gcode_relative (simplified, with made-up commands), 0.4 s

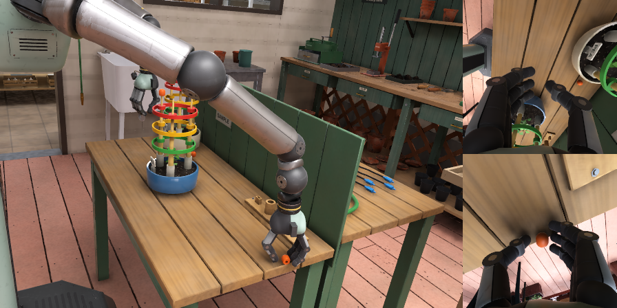R 578 -503 739, 7 -3 -100, 93 -36 7, 32, tips 0 -24 144, 23 23 146, 0 26 146, -23 23 146. L 449 278 924, -3 1 -100, 97 23 -3, 17, tips 0 18 145, 23 -17 146, 0 -17 147, -23 -17 146. Base. Camera -14 -1138 1363, 49 79 -38, 87 -49 10

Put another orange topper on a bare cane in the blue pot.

T1 G91 G1 X0.3 Y0.2 Z21.0 A0.0 B0.0 C0.0 S35.6
T1 M100 (thumb) 0.0 -0.8 -0.1
T1 M100 (index) 0.0 1.0 -0.1
T1 M100 (ring) 0.0 1.0 -0.1
T2 G91 G1 X0.0 Y0.0 Z0.0 A0.0 B0.0 C0.0 S18.0
